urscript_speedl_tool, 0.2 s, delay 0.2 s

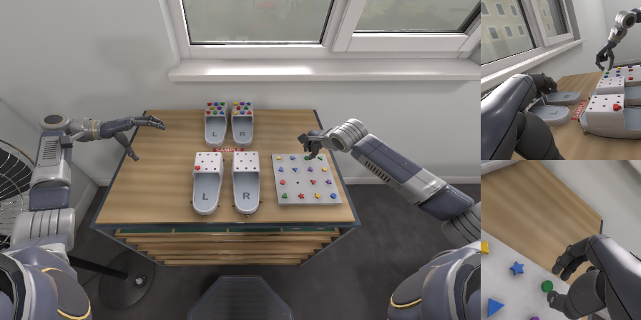R 262 559 469, 0 100 1, -1 -1 100, 22, tips 15 28 124, 23 66 125, 6 65 125, -10 40 66, -22 39 60. L -298 466 433, 65 76 -8, -67 52 -52, 96, tips 15 23 117, 21 -116 118, 4 -117 119, -12 -117 115, -28 -114 95. Base. Head 0 52. Camera 622, 0 79 61, 100 0 0

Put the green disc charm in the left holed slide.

speedl(in_tool([0.001, -0.003, 0.034, -0.04, 0.00, 0.00]), a=5) # right
rq_move(196) # right
set_thumb([0.000, 0.000, 0.000]) # right
set_index([0.000, 0.000, 0.000]) # right
set_middle([0.000, 0.000, 0.000]) # right
set_ring([0.000, 0.000, 0.000]) # right
set_little([0.000, 0.000, 0.000]) # right
speedl(in_tool([0.000, 0.000, 0.000, 0.00, 0.00, 0.00]), a=5) # left
rq_move(1) # left
set_thumb([0.000, 0.000, 0.000]) # left
set_index([0.000, 0.000, 0.000]) # left
set_middle([0.000, 0.000, 0.000]) # left
set_ring([0.000, 0.000, 0.000]) # left
set_little([0.000, 0.000, 0.000]) # left
set_base([0.000, 0.000, 0.00])
set_head([0.00, 0.00])
